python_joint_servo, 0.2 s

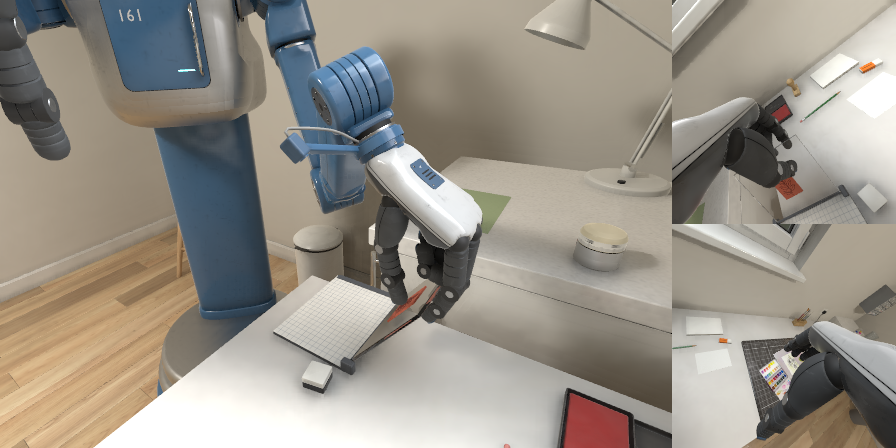R joints 75 13 -60 89 39 -98 58, 832 51 388, 0 0 -100, 100 0 0, 136, tips 21 -15 175, 30 148 177, 6 149 178, -18 150 173, -40 147 146. L joints 18 12 -1 113 -12 -106 39, 697 376 141, -4 -4 -100, -71 -71 5, 11, tips 22 -43 177, 30 -88 178, 2 -62 106, -14 -57 94, -31 -56 85. Torso joints 430. Camera 1048 217 439, -89 14 -44, 18 98 -4
right.servo_j([1.310, 0.222, -1.055, 1.547, 0.674, -1.704, 1.017])
right.gripper.move(0.136)
right.move_thumb(0.021, -0.015, 0.175)
right.move_index(0.030, 0.148, 0.177)
right.move_middle(0.006, 0.149, 0.178)
right.move_ring(-0.018, 0.150, 0.173)
right.move_little(-0.040, 0.147, 0.146)
left.servo_j([0.317, 0.205, -0.025, 1.971, -0.216, -1.844, 0.686])
left.gripper.move(0.011)
left.move_thumb(0.022, -0.043, 0.177)
left.move_index(0.030, -0.088, 0.178)
left.move_middle(0.002, -0.062, 0.106)
left.move_ring(-0.014, -0.057, 0.094)
left.move_little(-0.031, -0.056, 0.085)
torso.move(0.430)

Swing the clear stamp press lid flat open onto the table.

right.servo_j([1.310, 0.222, -1.055, 1.548, 0.676, -1.705, 1.016])
left.servo_j([0.384, 0.204, 0.052, 1.828, -0.119, -1.867, 0.645])
left.move_thumb(0.022, -0.044, 0.177)
left.move_index(0.027, -0.089, 0.178)
left.move_middle(0.001, -0.061, 0.106)
left.move_little(-0.030, -0.056, 0.085)
